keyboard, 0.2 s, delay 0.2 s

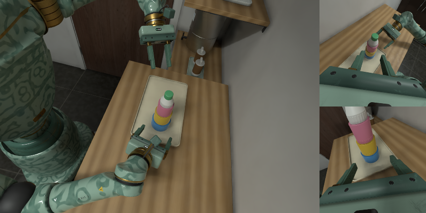R 65 561 256, 37 47 80, 91 0 -41, 96. L 61 402 443, 23 64 -73, -96 1 -30, 46. Base. Camera 643, 12 82 55, 99 -14 0

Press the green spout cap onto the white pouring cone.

-
